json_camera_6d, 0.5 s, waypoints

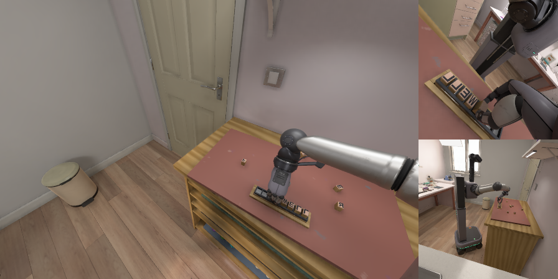R 227 193 485, 17 70 69, -56 65 -52, 8, tips 13 24 104, 13 53 105, 6 37 55, -8 35 49. Base. Head 0 40. Camera 1373, 0 -76 -64
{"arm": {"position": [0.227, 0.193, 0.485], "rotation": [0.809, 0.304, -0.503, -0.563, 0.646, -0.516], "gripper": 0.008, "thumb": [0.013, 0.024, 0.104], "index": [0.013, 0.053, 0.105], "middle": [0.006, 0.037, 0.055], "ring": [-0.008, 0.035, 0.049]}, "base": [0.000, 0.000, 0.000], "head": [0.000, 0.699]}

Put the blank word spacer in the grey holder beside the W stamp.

{"arm": {"position": [0.229, 0.196, 0.486], "rotation": [0.822, 0.359, -0.442, -0.557, 0.672, -0.488], "gripper": 0.000, "thumb": [0.013, 0.030, 0.102], "index": [0.013, 0.047, 0.103], "middle": [0.006, 0.037, 0.055], "ring": [-0.008, 0.034, 0.049]}, "base": [0.000, 0.000, 0.000], "head": [0.001, 0.700]}
